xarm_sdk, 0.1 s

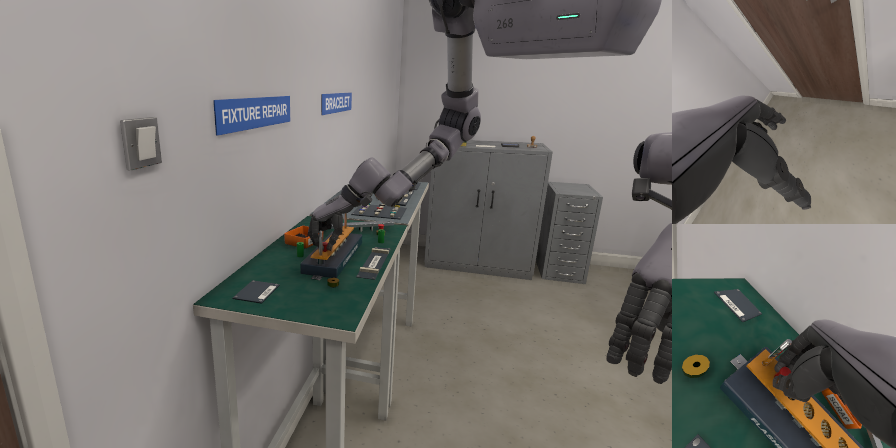R 270 -405 69, 5 -5 -100, 76 -64 7, 6, tips 15 36 124, 21 56 125, 5 58 125, -12 43 56, -28 40 51. L 381 348 206, 0 0 -100, -100 0 0, 96, tips 15 12 123, 26 -105 124, 5 -106 125, -16 -106 122, -40 -102 103. Base. Camera 924 469 476, -59 -75 -30, -79 62 1
right.set_servo_cartesian([269.6, -404.9, 68.9, 176.2, 0.3, 49.9])
right.set_gripper_position(51)
right.move_thumb(15.1, 36.2, 123.8)
right.move_index(21.2, 55.8, 124.9)
right.move_middle(5.0, 58.2, 124.8)
right.move_ring(-11.8, 42.8, 56.0)
right.move_little(-27.7, 40.1, 51.2)
left.set_servo_cartesian([381.2, 347.9, 205.7, 180.0, 0.0, -90.0])
left.set_gripper_position(850)
left.move_thumb(15.0, 12.0, 123.1)
left.move_index(25.9, -105.4, 124.4)
left.move_middle(5.0, -106.2, 125.3)
left.move_ring(-16.1, -106.3, 121.7)
left.move_little(-39.7, -102.0, 103.2)
base.move(0.0, 0.0, 0.0)

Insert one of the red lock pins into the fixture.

right.set_servo_cartesian([270.4, -405.7, 71.3, 176.2, 0.2, 49.9])
right.set_gripper_position(0)
right.move_thumb(18.1, 64.2, 110.8)
right.move_index(20.2, 40.4, 118.7)
right.move_middle(5.0, 44.0, 118.4)
right.move_ring(-11.7, 42.9, 56.0)
right.move_little(-27.5, 40.2, 51.2)
left.set_servo_cartesian([381.3, 347.8, 205.9, 180.0, 0.0, -90.0])
base.move(-0.3, -0.1, 0.0)
